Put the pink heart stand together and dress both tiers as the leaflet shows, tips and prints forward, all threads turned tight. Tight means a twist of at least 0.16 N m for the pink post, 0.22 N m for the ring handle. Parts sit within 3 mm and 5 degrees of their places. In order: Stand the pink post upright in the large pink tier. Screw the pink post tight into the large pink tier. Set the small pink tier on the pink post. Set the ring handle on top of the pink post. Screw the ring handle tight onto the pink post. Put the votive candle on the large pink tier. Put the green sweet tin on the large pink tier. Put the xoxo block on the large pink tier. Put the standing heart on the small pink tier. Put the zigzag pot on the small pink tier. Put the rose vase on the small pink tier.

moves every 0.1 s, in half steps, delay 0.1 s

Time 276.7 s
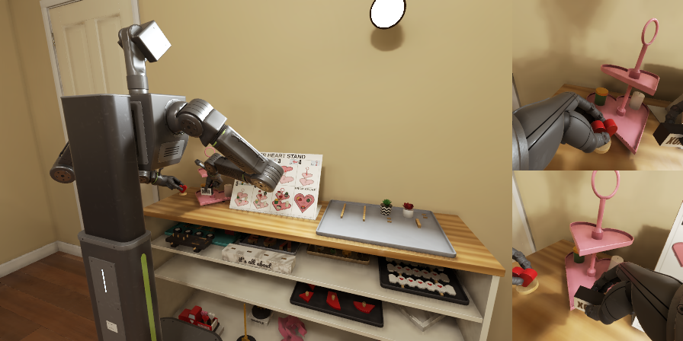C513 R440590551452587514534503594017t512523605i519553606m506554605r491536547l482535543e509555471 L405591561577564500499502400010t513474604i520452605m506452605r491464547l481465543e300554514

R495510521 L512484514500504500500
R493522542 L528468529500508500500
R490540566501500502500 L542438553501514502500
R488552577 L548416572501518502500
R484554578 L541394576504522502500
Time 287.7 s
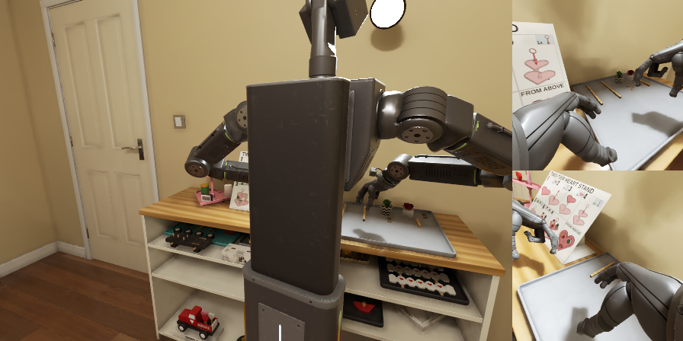C513 R608585472466594501502499600064t512501605i520577606m505577605r492533556l482532550e663536389 L567590484554577467446502416059t512497604i520425606m506425605r492466555l482468550e453544485

B507442491
B507450492
B506458493
B504468494
B503478496
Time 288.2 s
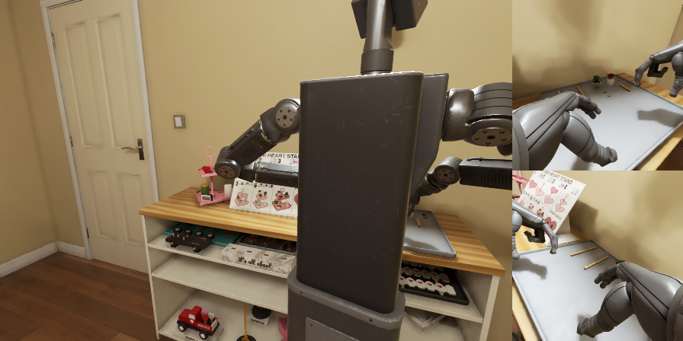C513 R631585460466594502504499600064t512501605i520577606m505577605r492533556l482532550e684536375 L590590473553577466444502417059t512497604i520425606m506425605r492466555l482468550e477544476

B502489498
hold
hold
hold
hold
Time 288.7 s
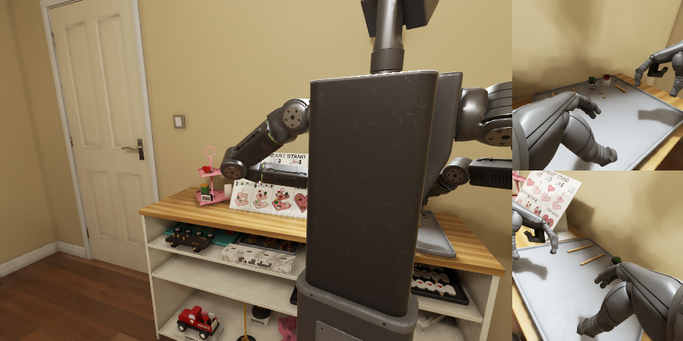C513 R631585460467594502505499600064t512501605i520577606m505577605r492533556l482532550e687536373 L590590473554577466444502417059t512497604i520425606m506425605r492466555l482468550e480544475

hold
hold
hold
hold
R504500525
